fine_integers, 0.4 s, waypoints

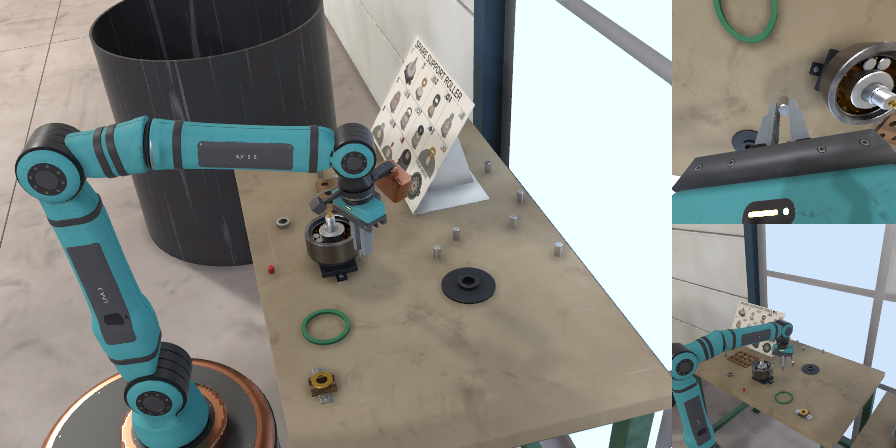R 551 -82 118, 1 -1 -100, -45 89 -1, 14. Base. Camera 344 -1288 1063, 11 80 -59, 98 -20 -10
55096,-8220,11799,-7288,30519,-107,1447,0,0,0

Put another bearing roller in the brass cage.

49474,-748,14199,-7764,30399,15,12,-2,-22,-2
